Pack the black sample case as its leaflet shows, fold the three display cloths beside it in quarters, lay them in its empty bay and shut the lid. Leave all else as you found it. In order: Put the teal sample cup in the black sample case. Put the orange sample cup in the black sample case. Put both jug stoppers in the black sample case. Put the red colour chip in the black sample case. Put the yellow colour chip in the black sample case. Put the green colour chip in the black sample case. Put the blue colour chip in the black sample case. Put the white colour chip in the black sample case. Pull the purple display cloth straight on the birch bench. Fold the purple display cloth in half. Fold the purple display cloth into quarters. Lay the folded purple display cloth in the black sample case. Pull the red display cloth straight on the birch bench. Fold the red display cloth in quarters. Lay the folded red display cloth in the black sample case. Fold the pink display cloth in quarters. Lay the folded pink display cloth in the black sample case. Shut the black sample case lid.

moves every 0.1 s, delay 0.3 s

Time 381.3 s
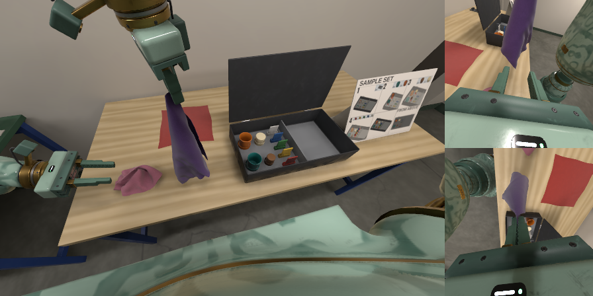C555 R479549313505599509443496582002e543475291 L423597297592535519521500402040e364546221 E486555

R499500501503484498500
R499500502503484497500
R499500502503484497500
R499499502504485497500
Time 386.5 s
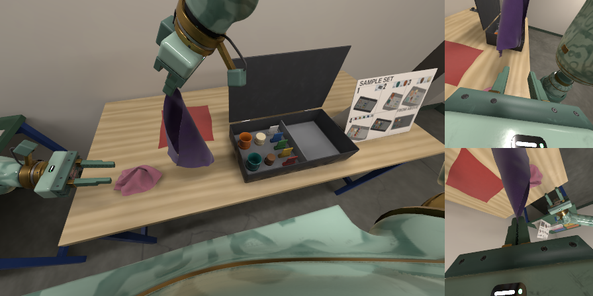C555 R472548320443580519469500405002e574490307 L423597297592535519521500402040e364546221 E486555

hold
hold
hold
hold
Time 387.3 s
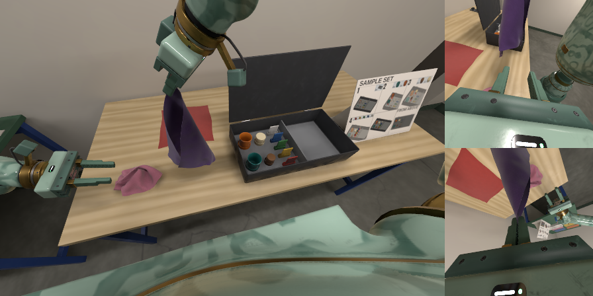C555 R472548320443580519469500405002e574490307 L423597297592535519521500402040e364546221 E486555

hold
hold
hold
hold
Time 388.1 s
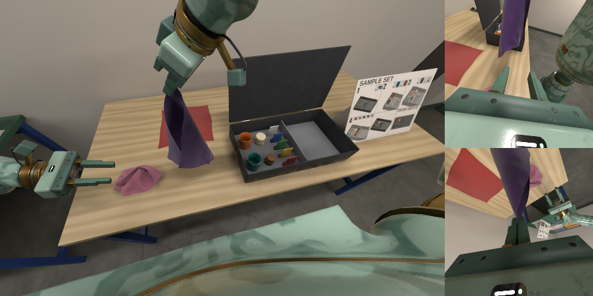C555 R472548320443580519469500405002e574490307 L423597297592535519521500402040e364546221 E486555

L508503501501499498500
L511504501501499497500
L515506501501499496500
L519507502501499495500
L522508503501499495500e502507512
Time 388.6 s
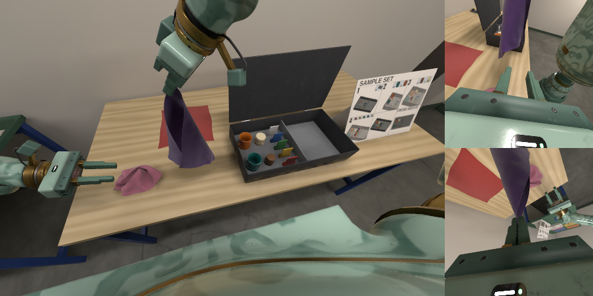C555 R472548320443580519469500405002e574490307 L426598297593532520521500402032e365547223 E486555

L523508504502499495500
L524509504502499494500
L524509503502499494500
L523509503501499494500
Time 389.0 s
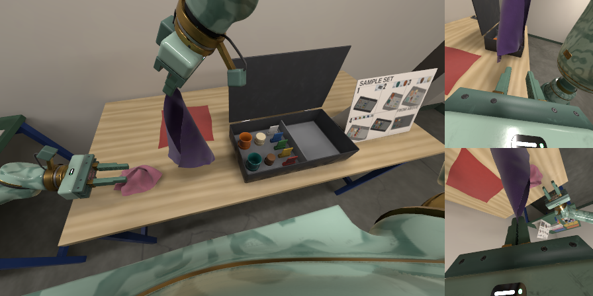C555 R472548320443580519469500405002e574490307 L434601298594525522522500403032e365551227 E486555

L523509503501499494500
L522508503502499494500
L520507502502499495500
L516506502501499496500
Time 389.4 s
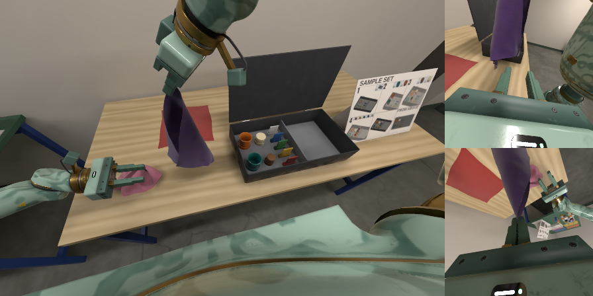C555 R472548320443580519469500405002e574490307 L444606300596516523523500403032e368557232 E486555

L513505502501499497500
L509503501500500498500
L505502500500500499500
hold
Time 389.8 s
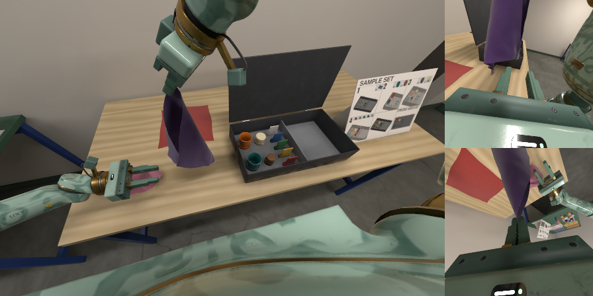C555 R472548320443580519469500405002e574490307 L452609301597508524524500403032e370563236 E486555

hold
hold
hold
hold
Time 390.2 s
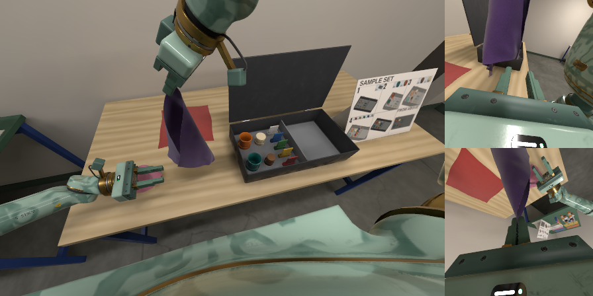C555 R472548320443580519469500405002e574490307 L454610301597507525525500403032e371564236 E486555

hold
hold
hold
hold
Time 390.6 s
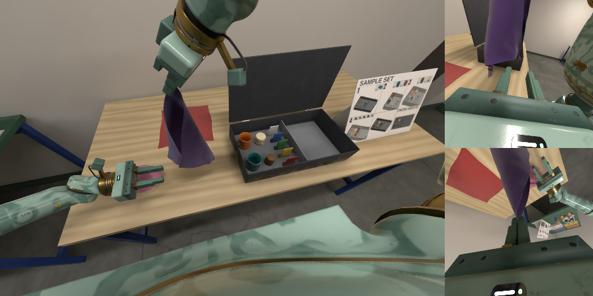C555 R472548320443580519469500405002e574490307 L454610301597507525525500403032e371564236 E486555

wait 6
L506500501500500500494
L512500503e503502508
L517501504e504503511
Re499497498 L519501505
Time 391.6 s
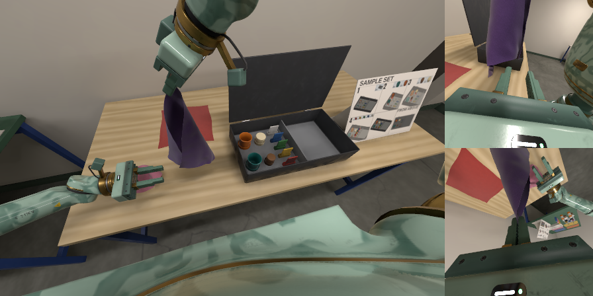C555 R472548320443580519469500405002e574490307 L455610302597507525525500403030e371565237 E486555

L520501505
L520500504
L519501504
L518501504
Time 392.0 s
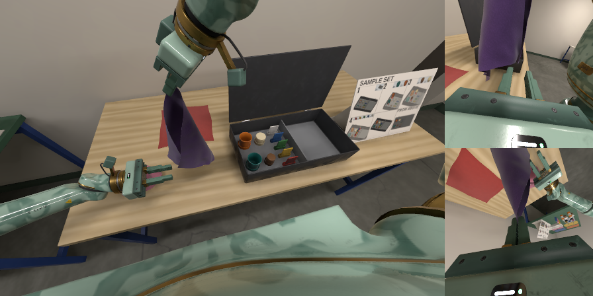C555 R472548320443580519469500405002e574490306 L463610304597507524524500403026e373567241 E486555

L515501504
L513500503
L510500502
L507500501
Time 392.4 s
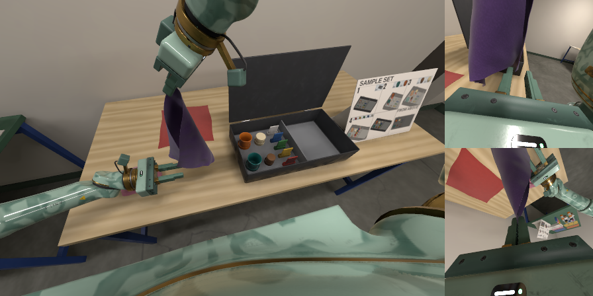C555 R472548320443580519469500405002e574490306 L470611306597507524524500403026e376570245 E486555

hold
hold
hold
hold
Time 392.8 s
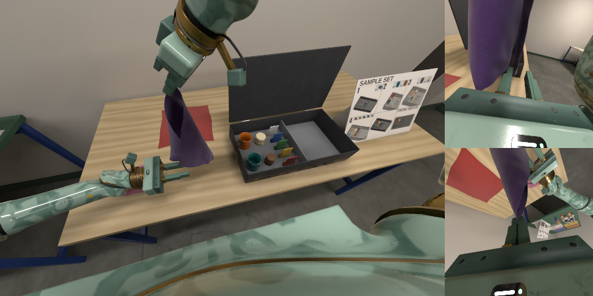C555 R472548320443580519469500405002e574490306 L474611306597507525525500403026e377571246 E486555

hold
L500500499500500500487
L501499499
L501497499
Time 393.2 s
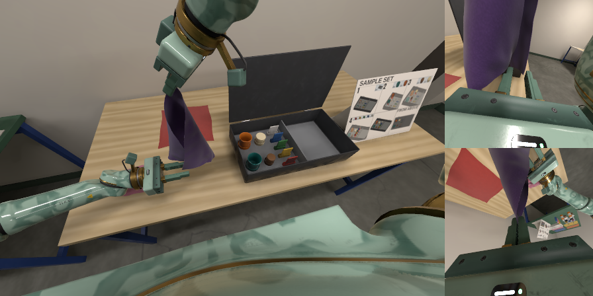C555 R472548320443580519469500405002e574490306 L473611306597507525525500403026e377571246 E486555

L500496499
hold
hold
hold
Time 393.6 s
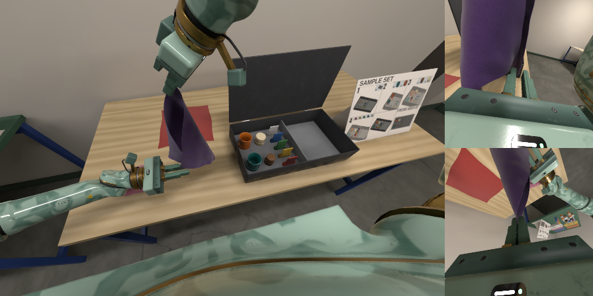C555 R472548320443580519469500405002e574490306 L474610306597507525525500403013e377571246 E486555

hold
hold
L501499500500500500487
hold
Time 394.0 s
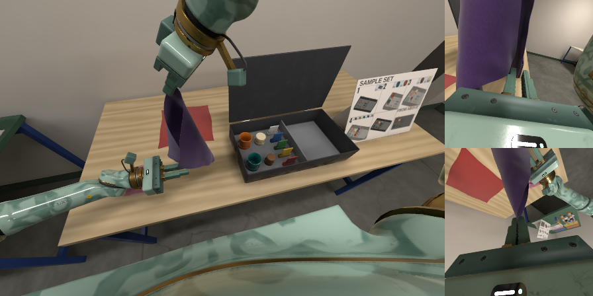C555 R472548320443580519469500405002e574490306 L474610306597507525525500403013e377571246 E486555

hold
L500500499
hold
hold
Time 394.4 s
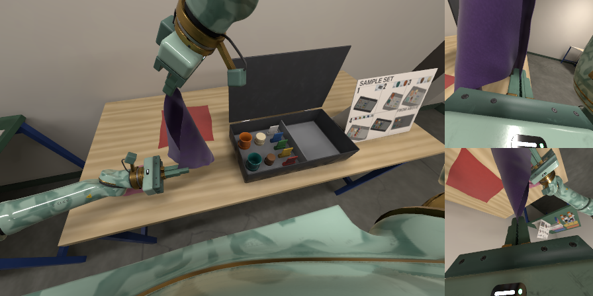C555 R472548320443580519469500405002e574490306 L474610306597507525525500403002e377571246 E486555

hold
hold
hold
L500499500500500500511
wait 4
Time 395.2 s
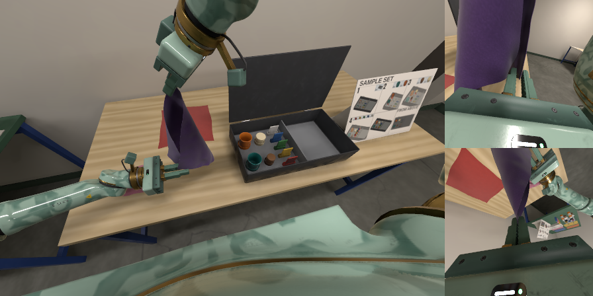C555 R472548320443580519469500405002e574490306 L474610306597507525525500403013e377571246 E486555

hold
L500499499
L499496499
L498494499
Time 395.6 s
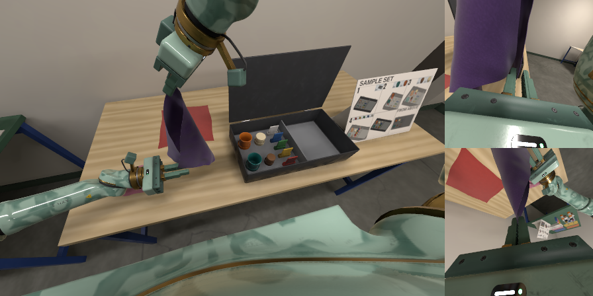C555 R472548320443580519469500405002e574490306 L474610306597507525525500403013e377571246 E486555

L498494499
L498495499
hold
hold
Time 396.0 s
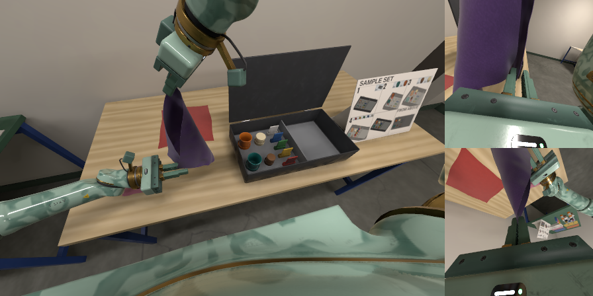C555 R472548320443580519469500405002e574490306 L473608306597507525525500403013e376569245 E486555

hold
hold
hold
L500499500500500500487
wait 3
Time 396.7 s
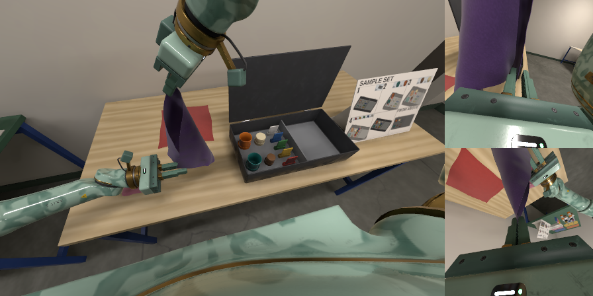C555 R472548320443580519469500405002e574490306 L473607306597507525525500403011e376569245 E486555

hold
hold
hold
hold
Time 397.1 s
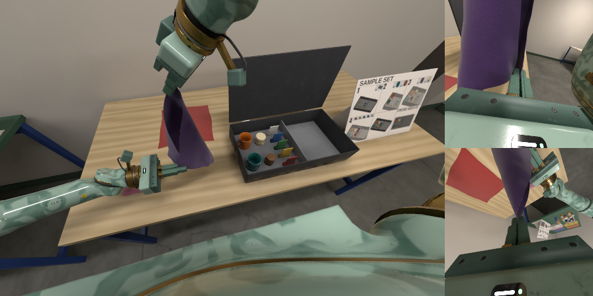C555 R472548320443580519469500405002e574490306 L473607306597507524525500403002e376569245 E486555

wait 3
R501500499500501499500
R501500499500502499500 L500499499
R502500500499504499500 L499498499500500501500
R503501500499506499500 L498497499500500503500
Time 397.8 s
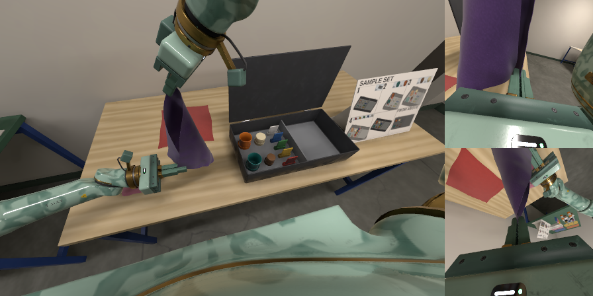C555 R472548320443580519469500405002e574489306 L473607306597507525525500403002e376569245 E486555

R503501500498507499500 L498497499499500504500
R504501499498509499500 L497496499499500504500
R505502499498511498500 L496496499499500504500
R506502499497513498500 L496494499499500505500
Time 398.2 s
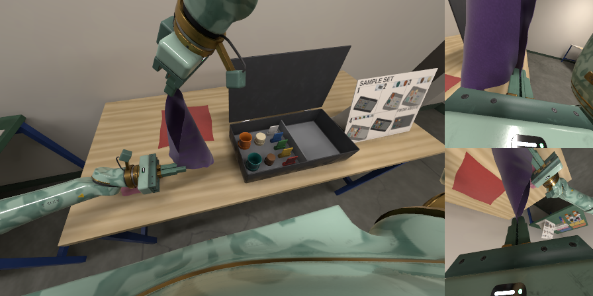C555 R473549320446581522461499408002e573488305 L472606306596510525525500403002e375567245 E486555

R507502500497514498500 L495494499498500506500
R507503500497515498500 L495493498498501506500
R507503499497516497500 L495494498499501506500
R507502499497516497500 L495493499499501506500
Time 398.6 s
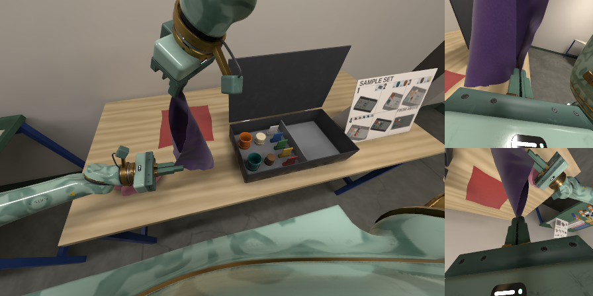C555 R476550320453584528445496417002e571484302 L470604305595518524525500403002e373561245 E486555

R507503499497516497500 L495493499498500507500
R508503500496515498500 L495493498498500507500
R508503499496515498500 L495494499498500506500
R507502499497516497500e488491491 L495494499498501506500
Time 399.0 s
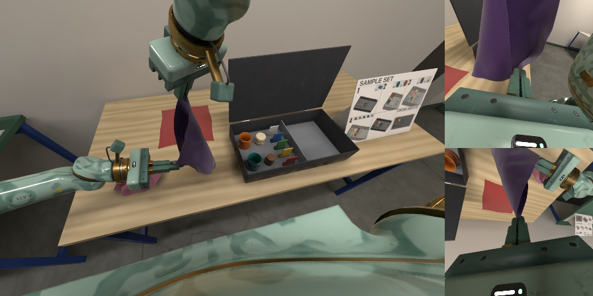C555 R479551320464587534426495433002e567480299 L468601305593527523524500403002e371554246 E486555

R507502499497516497500e488491491 L494493499499501507500
R507502499497515498500 L494493498499500507500
R508503498497515498500 L495493498498500506500e500476504
R508503498496516497500 L495493499498500506500e501477504
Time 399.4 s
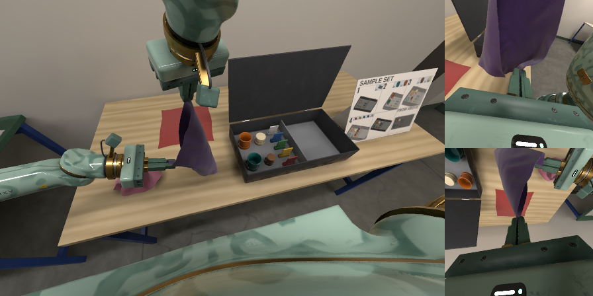C555 R482553320475590536413495452002e563478296 L465599304590537522523500403002e370545247 E486555

R507503499496516497500 L495493499498500507500
R507503499497516498500 L495493498499501507500
R508503498497515498500 L495493499499501506500
R508502498497515498500 L495493499498500506500
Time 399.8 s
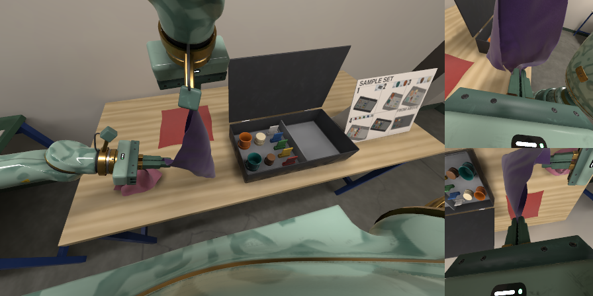C555 R485554320487593536404496474002e559476295 L463596304586546521524500403002e370536248 E486555

R508503498497516499500 L495493499498500507500e503481501
R508504498496516499500 L495493499498501507500
R508504498496515500500 L495493499499501507500
R508505499497515501500 L495492499499500507500
